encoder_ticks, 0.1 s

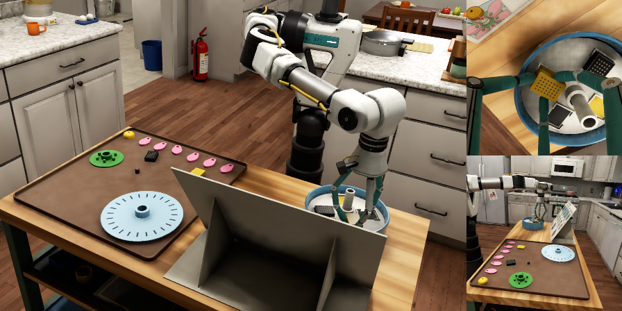R joints 99 -15 -101 45 -77 85 34, 553 252 83, 0 0 -100, -90 -43 0, 33, tips 0 -21 198, 21 12 199, -21 12 199. Torso joints 339. Base. Camera 1444 299 728, -80 -33 -50, -41 91 5
3171,1875,895,2557,1174,3015,2430,33,0,-21,198,21,12,199,-21,12,199,339,0,0,2048

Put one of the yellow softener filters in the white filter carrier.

3169,1876,893,2560,1173,3011,2432,18,0,-15,197,6,7,195,-7,6,195,339,0,0,2048
